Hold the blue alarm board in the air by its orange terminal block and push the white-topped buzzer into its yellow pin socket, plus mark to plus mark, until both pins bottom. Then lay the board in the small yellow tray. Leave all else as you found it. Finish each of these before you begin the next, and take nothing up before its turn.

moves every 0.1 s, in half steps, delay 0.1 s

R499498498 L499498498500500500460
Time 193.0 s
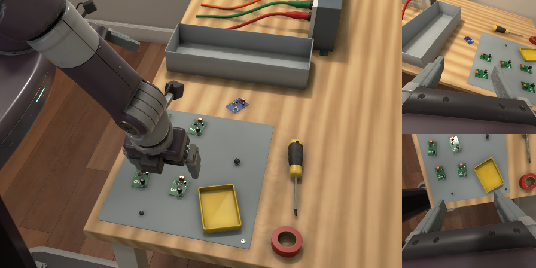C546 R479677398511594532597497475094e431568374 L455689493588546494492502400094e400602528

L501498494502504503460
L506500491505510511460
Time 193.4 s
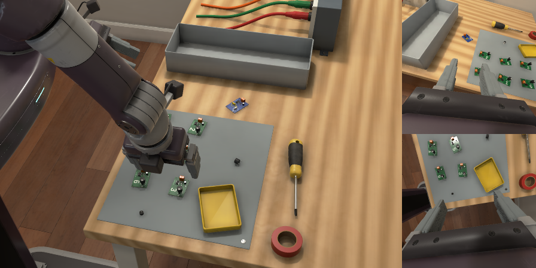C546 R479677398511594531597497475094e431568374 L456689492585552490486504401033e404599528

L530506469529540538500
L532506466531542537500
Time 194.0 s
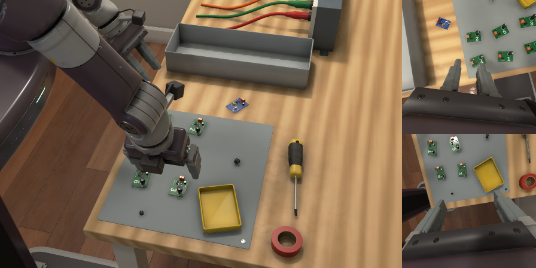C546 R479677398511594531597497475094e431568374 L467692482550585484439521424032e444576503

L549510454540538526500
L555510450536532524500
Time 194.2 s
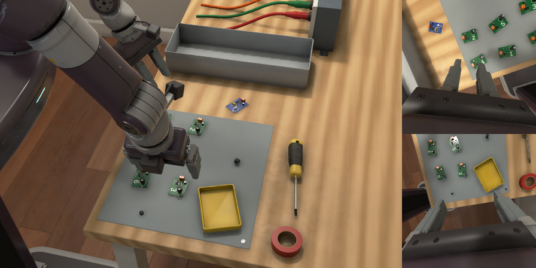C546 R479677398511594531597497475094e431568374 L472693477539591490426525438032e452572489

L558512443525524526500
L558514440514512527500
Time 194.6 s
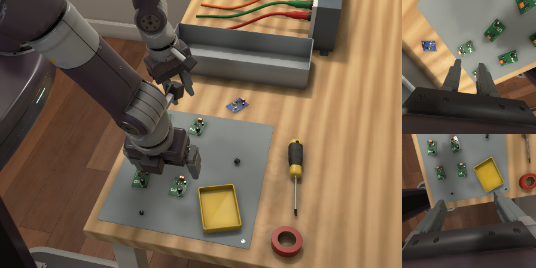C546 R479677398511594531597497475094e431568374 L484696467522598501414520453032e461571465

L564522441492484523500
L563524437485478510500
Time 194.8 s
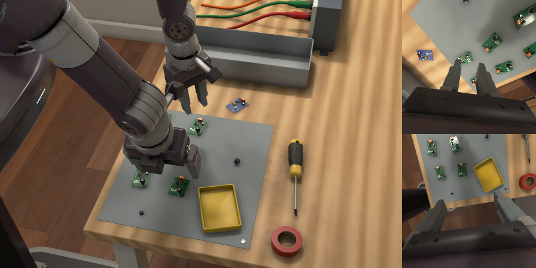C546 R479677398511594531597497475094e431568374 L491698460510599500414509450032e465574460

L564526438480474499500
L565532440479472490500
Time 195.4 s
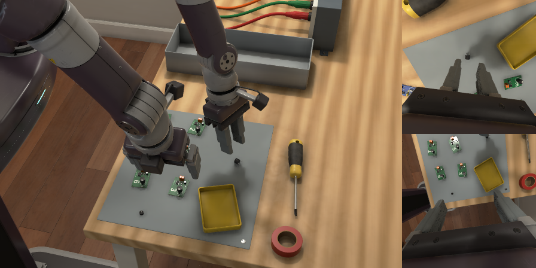C546 R479677398511594531597497475094e431568374 L512710440515598485432499427032e473592452

L511526495
L501510502501496497500
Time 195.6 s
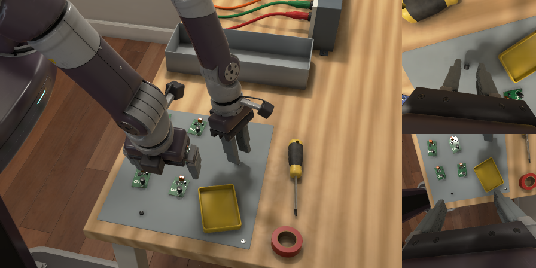C546 R479677398511594531597497475094e431568374 L516716437519597484437499422032e474597450

hold
hold
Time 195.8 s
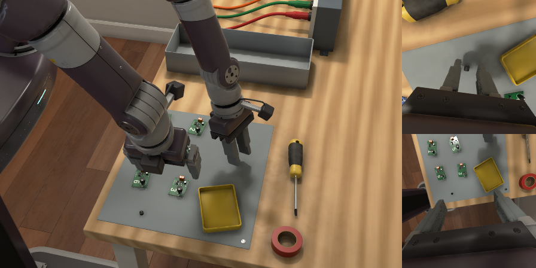C546 R479677398511594531597497475094e431568374 L516717437520597484438500422032e474599450

hold
hold
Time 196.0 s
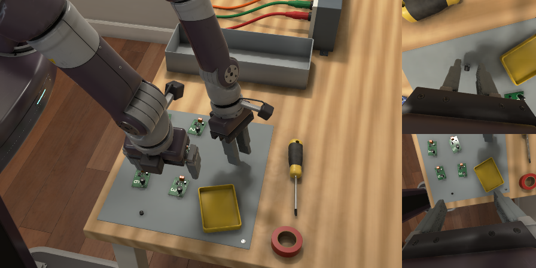C546 R479677398511594531597497475094e431568374 L516717437520597484438500422032e474599450

hold
L497496502
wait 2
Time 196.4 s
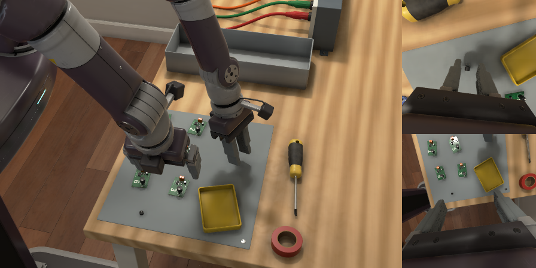C546 R479677398511594531597497475094e431568374 L516717437520597484438500422032e474599450

hold
hold
L499500498500498500500
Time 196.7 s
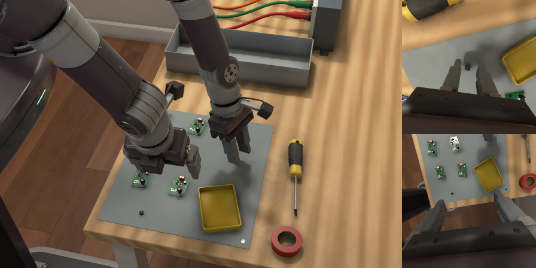C546 R479677398511594531597497475094e431568374 L516716437520597484438500422032e474598450

L501502497
L502504496500498500500
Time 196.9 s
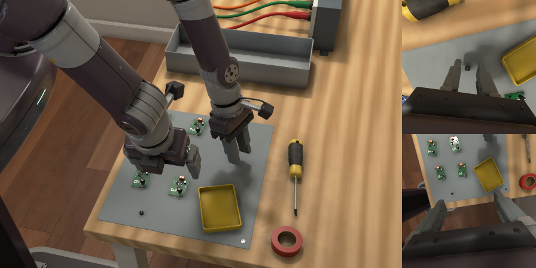C546 R479677398511594531597497475094e431568374 L516717437520597484438500421032e474599450

L504506495500496500500
L503506498
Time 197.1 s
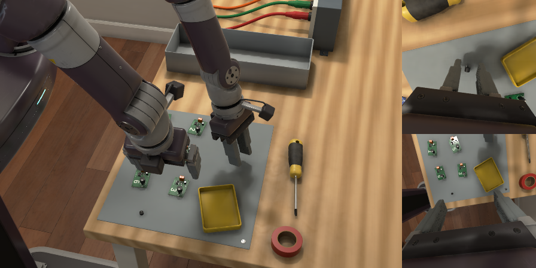C546 R479677398511594531597497475094e431568374 L517717437520597484439500421032e474599450

L502508499
L501508497499498498500
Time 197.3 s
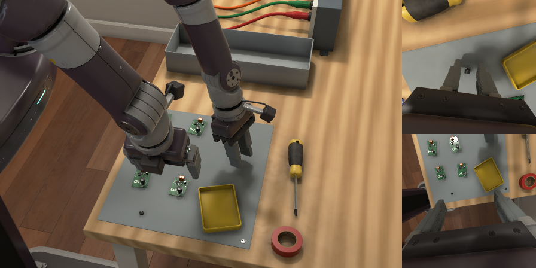C546 R479677398511594531597497475094e431568374 L517718436520597485440500420032e475600449

L499506498
L497506499500500500500
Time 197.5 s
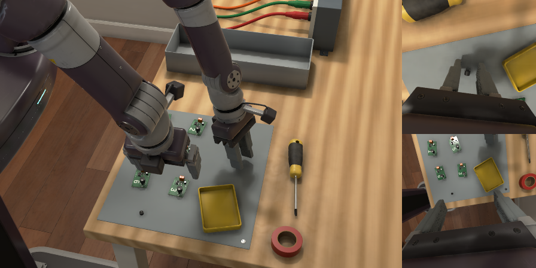C546 R479677398511594531597497475094e431568374 L518720436521597484441500420032e475601449

L498508501
L497510499
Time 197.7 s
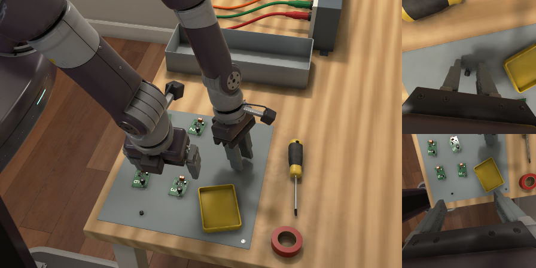C546 R479677398511594531597497475094e431568374 L518720436520597484440500420032e475602449

L497510499
L497508499
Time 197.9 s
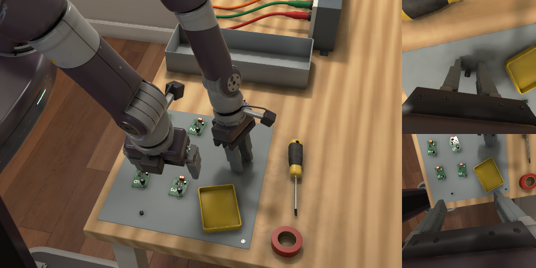C546 R479677398511594531597497475094e431568374 L518722436520597484440500420032e475603449

L497506499
L497498499
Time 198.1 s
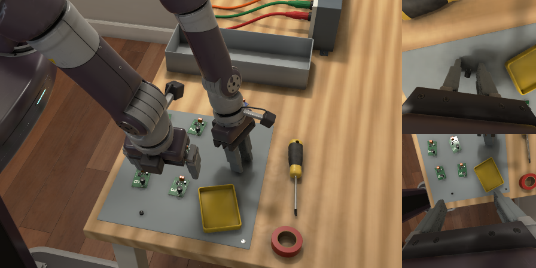C546 R479677398511594531597497475094e431568374 L518722436521597485440500420032e475604449

hold
hold
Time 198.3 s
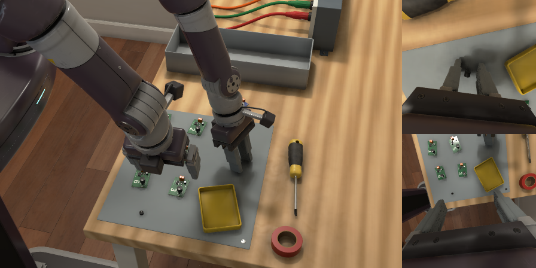C546 R479677398511594531597497475094e431568374 L517722436521597485440500420032e475604449

hold
hold
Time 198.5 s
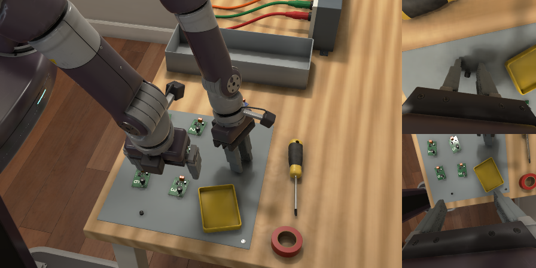C546 R479677398511594531597497475094e431568374 L518722436520597485440500420032e475604449

hold
L502496499500500500488
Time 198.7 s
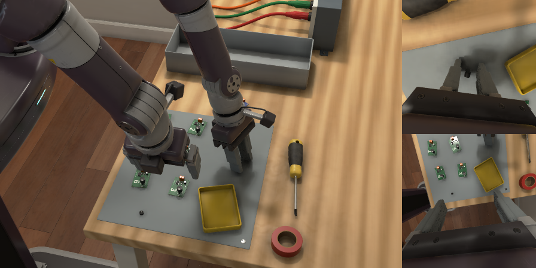C546 R479677398511594531597497475094e431568374 L518722436520597485440500420032e475604449

hold
hold
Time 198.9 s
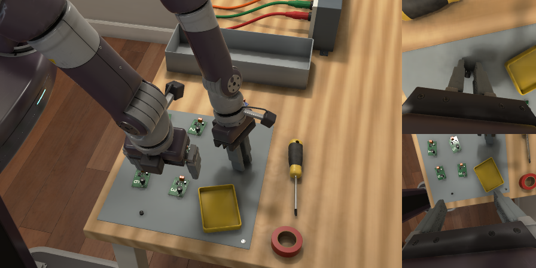C546 R479677398511594531597497475094e431568374 L518722436520597484440500420020e476604449

L497498499500500500488
hold
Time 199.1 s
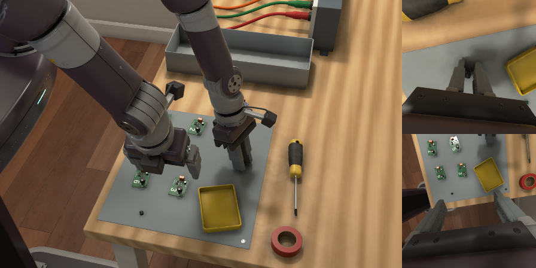C546 R479677398511594531597497475094e431568374 L518722436520597484440500420011e476604449

R497498499499498498460 L497494499
R499496498495492496460 L497482499
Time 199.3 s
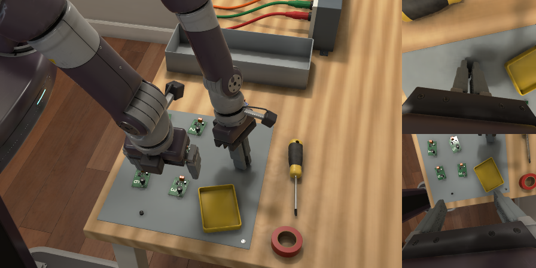C546 R479677398511594531597497475094e431568374 L518722436520597484440500420011e476604449

R499494498488482494460 L494464499501502497497
R498490501479466488469 L489440498503510498500
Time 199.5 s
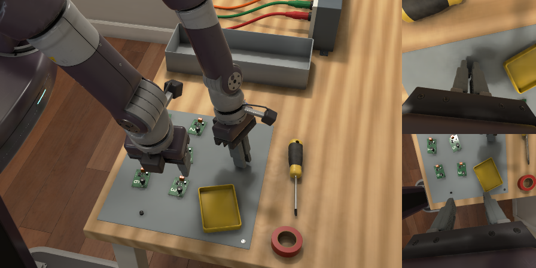C546 R480677398511595529598494480054e430567374 L518719436521597484440500420011e476602449

R498486501471450483500 L482424495506518498500
R500482500468444478500 L479424495509522499500
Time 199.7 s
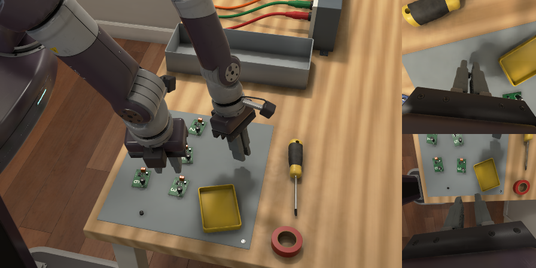C546 R480675398513597523599488495024e430566376 L517712436521597485437502423011e474597449

R502484499470444477500 L477432494512524499500
R503484501477448474500 L477444494513524501500
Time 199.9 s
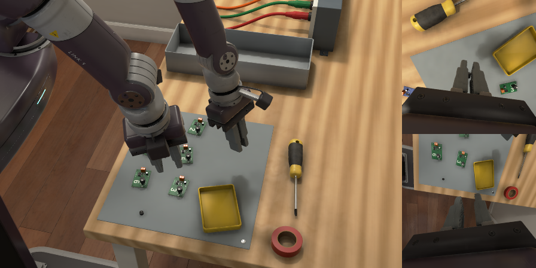C546 R480674398517598514596481519024e428564379 L515704435521597487430505429011e472588448

R503484501483454473500 L478454493513522501500
R500484500488458472500 L478458493512522496500
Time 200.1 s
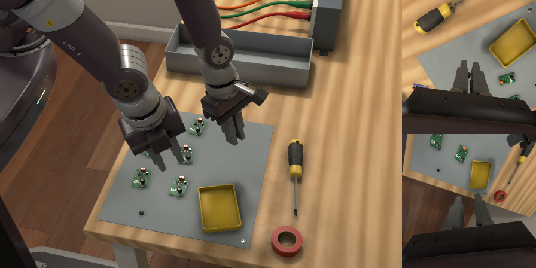C546 R480672398524596510589474538024e426563380 L513698435520597490424508435011e471582447

R498486501491464472500 L477462494510522493500
R498488501492468474500 L477462494508520490500
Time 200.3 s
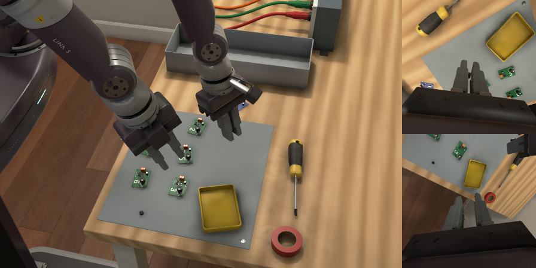C546 R481671399533594511578467552024e423561380 L510694434521597492420513442011e469577445

R500488500493472476500 L479464495505518487500
R500488500493474476500e491490497 L481468496503518483500
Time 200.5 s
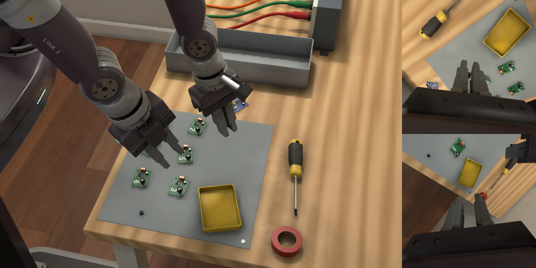C546 R481670399540591512568461562024e420560380 L508690434525597493416518448011e466573445

R500488500493474476500e497490499 L481470496502518482500
R500490500491472472500 L481470494499516481500
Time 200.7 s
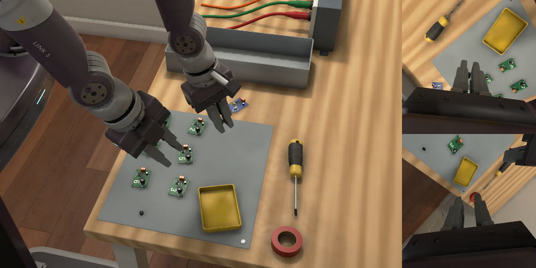C546 R481668399547587515558457569024e419560379 L506687433531595492414524455011e463569444

R499488503489472471500e497502499 L481470494499516481500e466482504
R499486503487468468500 L478468493500518476500
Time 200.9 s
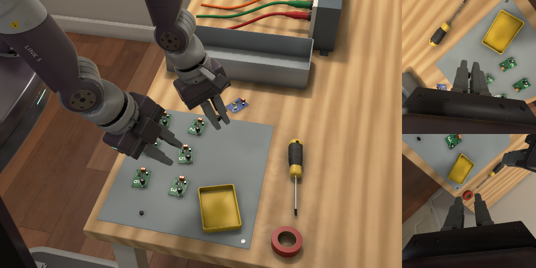C546 R481667399554582517545454577024e418559379 L504684433537592490414530460011e459567445

R501484502485464464500 L475464493499520474500
R502480503484458460500 L472458491495524472500
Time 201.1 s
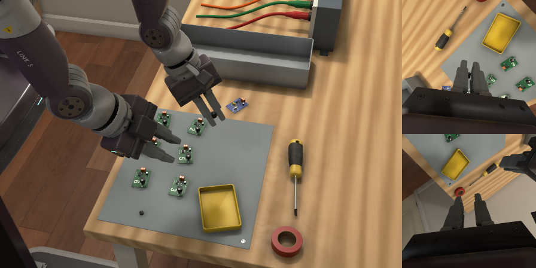C546 R482666399562576520529454584024e418559379 L502680432545588487414539466011e455564445

R502478503485454457500 L468456488489526471500
R503478505488450458500 L466454487482524474500
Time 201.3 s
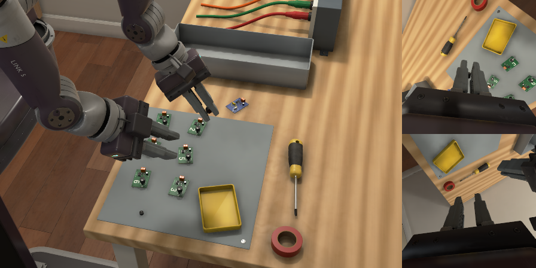C546 R482663400569567527507456590024e418560378 L499676431553583481416547473011e451562446

R502478506492448457500e515528465 L466456487477524477500e490492517
R503478508494448456500 L466458487473524482500
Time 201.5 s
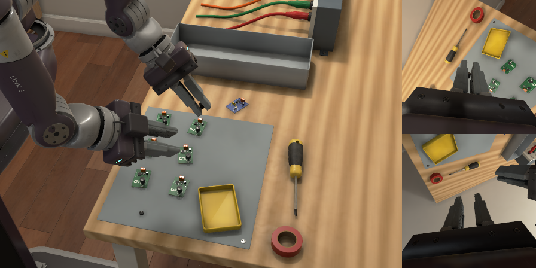C546 R482661400573557538483461591024e419562375 L495670430559575470419554477011e448560449

R503478508492448457500 L469460487468524486500
R503480508492448457500 L469462487464522486500
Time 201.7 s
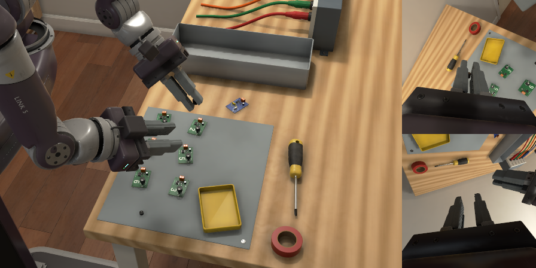C546 R483659401573546551460469586024e421565371 L492666428560568457421557478011e448559453

R501480509494448456500 L471464486464522486500
R501482509494450456500 L473466485463524489500
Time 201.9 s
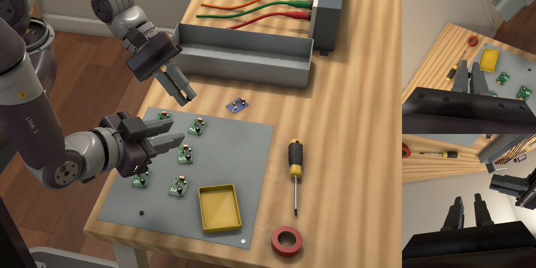C546 R483657402568536563439480577024e424569367 L489662427559558444422558477011e449559458

R502484506494450456500 L473466485463526489500
R502486506494450453500 L473470485462526487500
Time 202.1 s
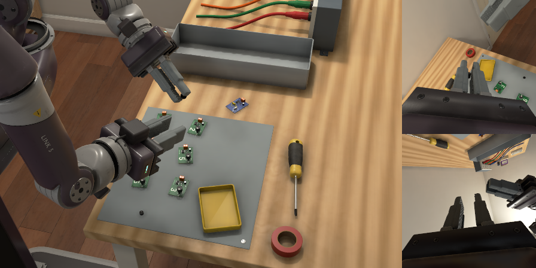C546 R483655403560527575424493564024e427572362 L486658425556548432422558477011e451561463

R500486507493450451500 L474472484463528485500
R498488508491452452500 L478474486466530482500
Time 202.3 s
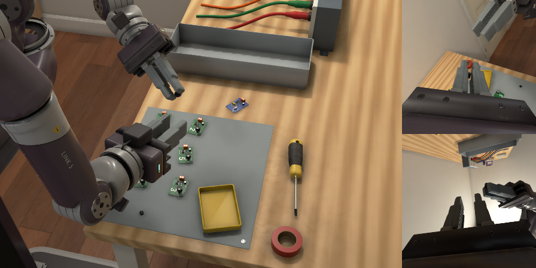C546 R484654404549520585413509548024e431577359 L483655423551535421423559476011e454565469

R498488508490452451500 L478476486466530480500
R500490510492452450500 L481480486468532478500
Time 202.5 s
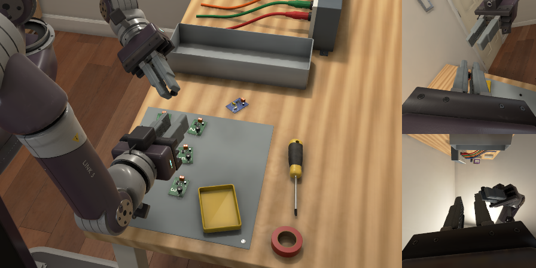C546 R484653405540516590409523536024e434580357 L481653422545525415424561477011e458570473

R500492510493452451500 L484484487471532476500
R498492511495452450500 L484486484476534473500
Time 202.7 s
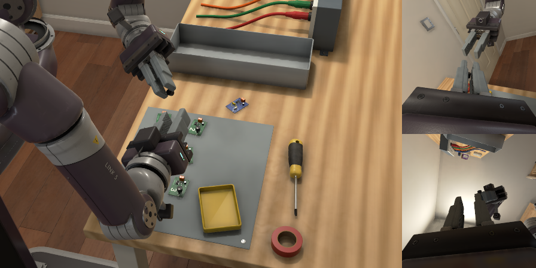C546 R484652406521512597412545513024e437584356 L479650420534508406427565479011e461576476

R496492512495454450500 L489488484481532472500
R496494512494458453500 L491490484483530473500
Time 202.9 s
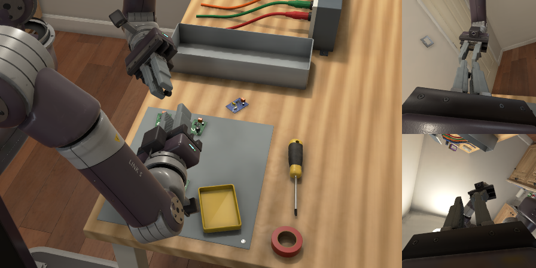C546 R484651407505512599421561497024e441587356 L477649418522497403432571483011e465581476

R496496512494462460500 L491492484487528475500
R495498511497472471500 L494496487491522480500
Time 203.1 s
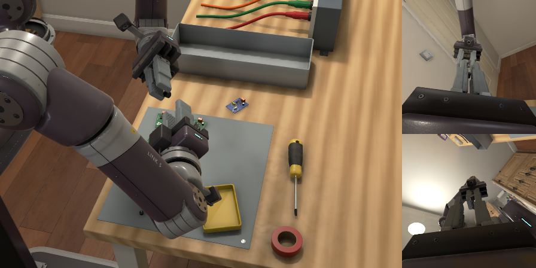C546 R484651409492514599434573484024e443590357 L477648416511490401437577486011e468585475

R496498508499482481500 L494498492494514487500
R497498502499490491500
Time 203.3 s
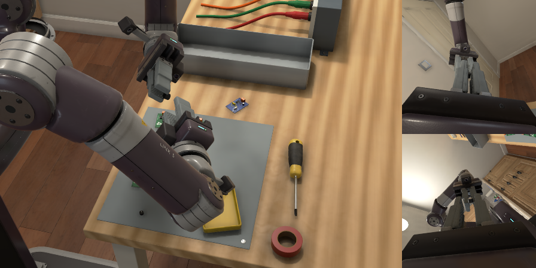C546 R483651410485516598442578478024e445591358 L477648415504487401441580488011e470587473

L496498498499502498500
hold
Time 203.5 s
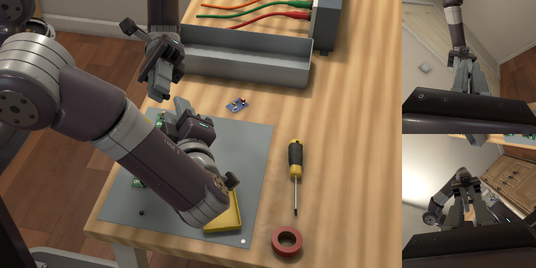C546 R483651410482517597446580475024e446592359 L476647415501486401442581488011e470588472

hold
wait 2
R496498501 L499498498
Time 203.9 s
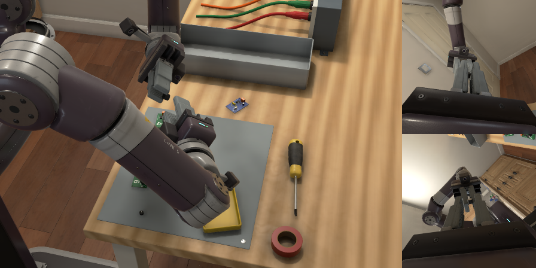C546 R483651410482518597446580475024e446592359 L476647415500486401442581488011e471588472

R494496499
hold
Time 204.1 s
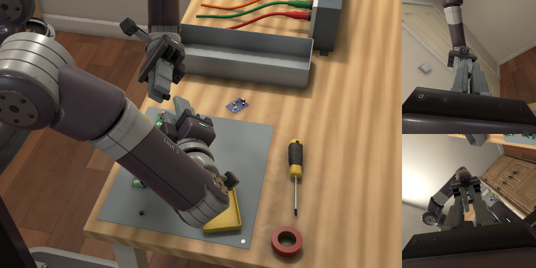C546 R483651410482518597446580475024e446592359 L477647415500486401442581488011e471588472

hold
hold
R497500507
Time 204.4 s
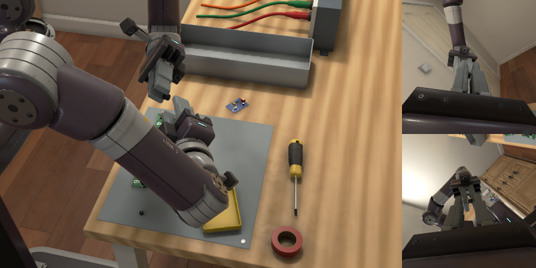C546 R483650410482518597446580475024e445592359 L476647415500486401442581488011e471588472

R496502515
R495504521
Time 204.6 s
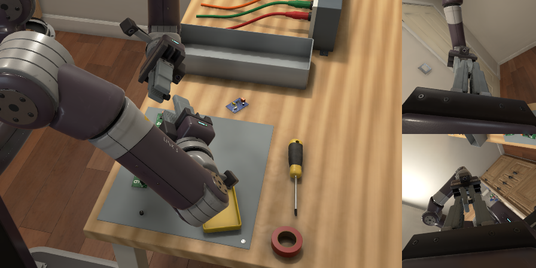C546 R483650411482518597446580475024e445592359 L477647415500486401442581488011e471588472

R496504522
R495502518
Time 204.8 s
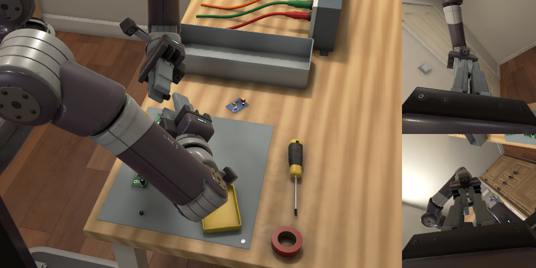C546 R483651414482518597446580475024e446592361 L476647415500486401442581488011e471588472

R495500513
R494500509
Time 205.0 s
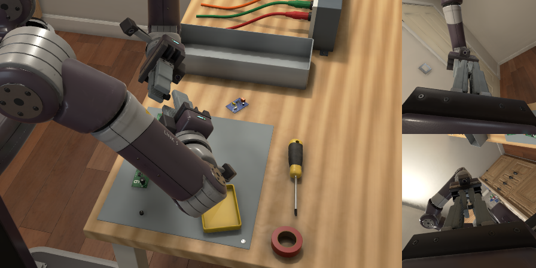C546 R482652416482518597446580475024e446592362 L477647415500486401442581488011e471588472

R496500505
R497498502
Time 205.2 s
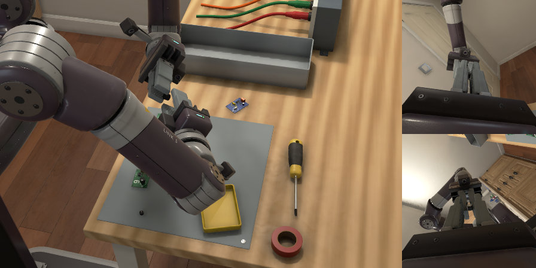C546 R482652417482518597446580475024e446592363 L477647415500486401442581488011e471588472

R497498502
hold
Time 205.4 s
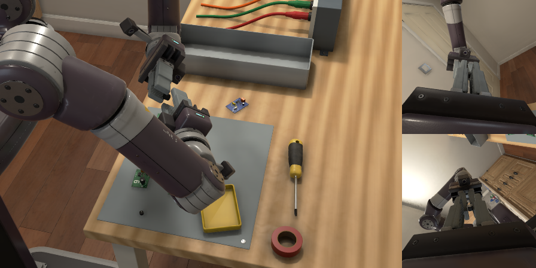C546 R482652417482518597446580475024e446592363 L477647415500486401442581488011e471588472

hold
R497498499500500500476
